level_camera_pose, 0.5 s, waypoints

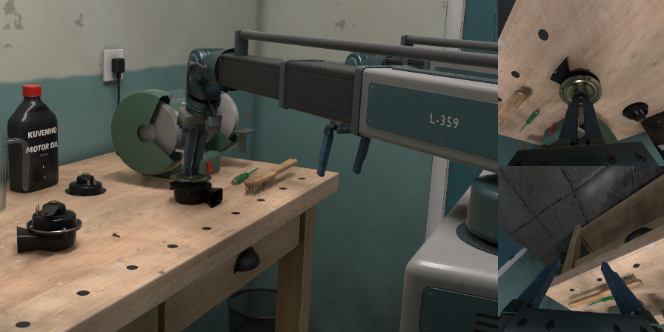R 211 339 1519, -12 95 28, -91 1 -41, 80. L -109 335 1456, -15 94 31, -90 0 -43, 8. Camera 1289, 1 22 98, 100 -4 0
R553585630488595528409501459080 L473584614485594531410500457008

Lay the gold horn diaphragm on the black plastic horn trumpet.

R553588630 L473587614485594531410500457005
